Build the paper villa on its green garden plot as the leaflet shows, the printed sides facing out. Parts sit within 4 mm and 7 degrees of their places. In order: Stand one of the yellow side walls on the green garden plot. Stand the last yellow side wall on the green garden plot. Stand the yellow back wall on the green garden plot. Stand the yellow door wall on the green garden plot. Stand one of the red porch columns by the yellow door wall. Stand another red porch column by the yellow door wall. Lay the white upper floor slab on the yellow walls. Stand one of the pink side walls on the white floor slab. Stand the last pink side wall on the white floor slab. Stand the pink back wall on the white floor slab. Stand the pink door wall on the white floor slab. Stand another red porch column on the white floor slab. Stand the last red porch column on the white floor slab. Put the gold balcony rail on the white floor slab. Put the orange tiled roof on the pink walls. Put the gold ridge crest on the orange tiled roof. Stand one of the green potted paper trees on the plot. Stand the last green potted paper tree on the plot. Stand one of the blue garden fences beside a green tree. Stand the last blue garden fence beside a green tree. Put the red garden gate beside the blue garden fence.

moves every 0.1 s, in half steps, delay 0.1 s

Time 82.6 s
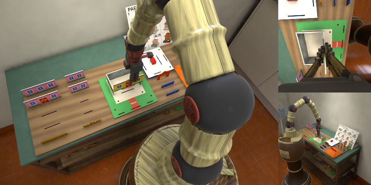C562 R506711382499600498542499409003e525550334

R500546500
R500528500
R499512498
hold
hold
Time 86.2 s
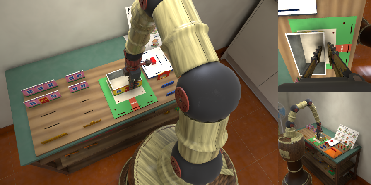C562 R505727383499600499542499409022e521562343

hold
R499484498500500500514
R499468498
R501446498
R506434498500502500500
R521434515500506500500
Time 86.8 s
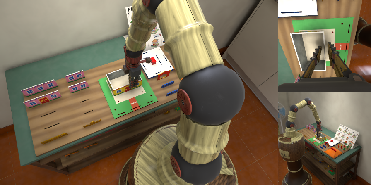C562 R505720383499600499542499409027e522558340

R540446530500510500500
R565468552500524500500
R583482569500538500500
R595492576499554498500
R596494578499562498500
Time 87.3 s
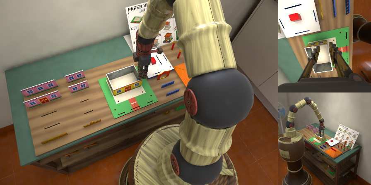C562 R519711395499600499523500403036e532552339

R597498574499566498500
R595498574501568498500
R595496574501568498500
R595496574501566498500
R595496576501566498500
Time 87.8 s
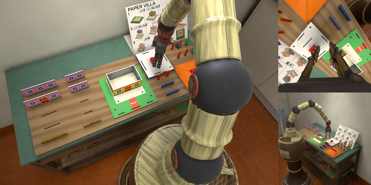C562 R543711414499600499466498406036e545558348

R595498576501566498500
R595498576503566497500
R595498574503566497500
R594500572501558498500
R589504570502548499500
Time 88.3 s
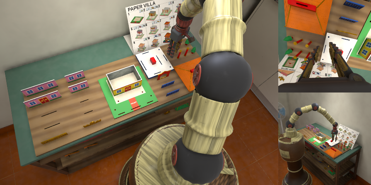C562 R567711434500600499420499440036e558568357

R575518557502534499500
R554532542502520499500
R530546523501508498500
R511550507
R501542498
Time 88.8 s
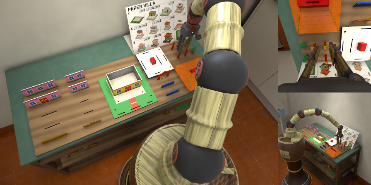C562 R582718446499600499409499458036e567582365

R499528496
R499512498
hold
hold
hold
R495496497500500500476
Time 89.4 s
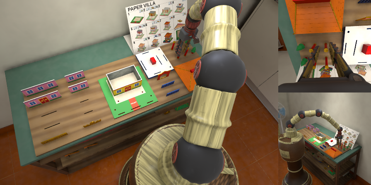C562 R582725446500600499409500458036e567587367

R493496498
R493498498
hold
Re503500510
hold
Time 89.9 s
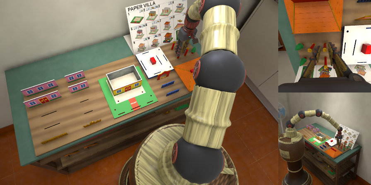C562 R581725446500600499409500458024e566587367

hold
hold
hold
hold
R499484498
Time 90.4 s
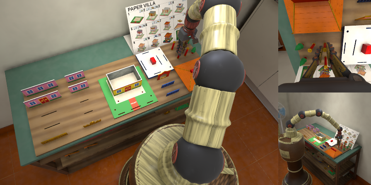C562 R581725446500600499409500458013e567586368

R499470496
R493450492
R484442480
R460442462
R437450441
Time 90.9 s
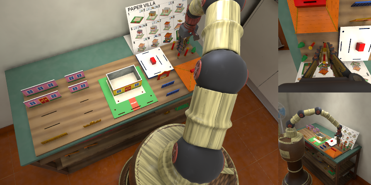C562 R578716444500600500409500458013e565580365

R418460426
R414468421
R412474420
R414476419499500502500
R412476420
